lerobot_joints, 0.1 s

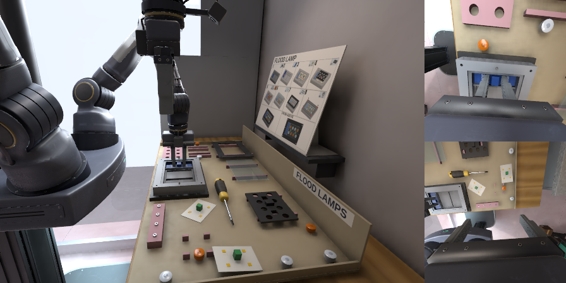R joints 11 -2 15 105 -20 79 8, 351 -275 316, 0 0 -100, 0 -100 0, 110. L joints -13 43 7 120 -48 33 -27, 367 82 44, 0 0 -100, 100 0 0, 26. Torso joints 529. Base. Camera 369 -672 365, 15 94 -30, 99 -15 2
{"right_j1.pos": 11.4, "right_j2.pos": -2.5, "right_j3.pos": 15.0, "right_j4.pos": 105.0, "right_j5.pos": -19.7, "right_j6.pos": 79.4, "right_j7.pos": 7.5, "right_grip.pos": 100, "left_j1.pos": -13.2, "left_j2.pos": 43.5, "left_j3.pos": 7.3, "left_j4.pos": 119.6, "left_j5.pos": -47.5, "left_j6.pos": 33.3, "left_j7.pos": -27.4, "left_grip.pos": 24, "t1.pos": 528.7, "forward.pos": 0.0, "left.pos": 0.0, "turn_left.pos": 0.0}

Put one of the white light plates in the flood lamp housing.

{"right_j1.pos": 11.3, "right_j2.pos": -2.2, "right_j3.pos": 15.1, "right_j4.pos": 105.0, "right_j5.pos": -19.7, "right_j6.pos": 79.2, "right_j7.pos": 7.2, "right_grip.pos": 100, "left_j1.pos": -13.0, "left_j2.pos": 42.7, "left_j3.pos": 7.8, "left_j4.pos": 119.7, "left_j5.pos": -46.9, "left_j6.pos": 34.0, "left_j7.pos": -27.9, "left_grip.pos": 24, "t1.pos": 528.8, "forward.pos": 0.0, "left.pos": 0.0, "turn_left.pos": 0.0}
